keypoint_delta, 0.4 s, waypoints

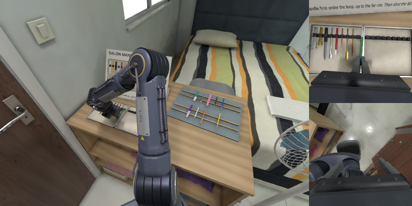R 350 338 -218, 0 100 0, 39 0 -92, 110. L -207 613 529, 16 92 36, 91 0 -41, 5. Base. Head 67 44. Camera 660, 0 70 71, 100 0 0

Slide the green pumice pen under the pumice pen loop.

R500500500500500500500500500 L484518499494500503503500499 B500500500
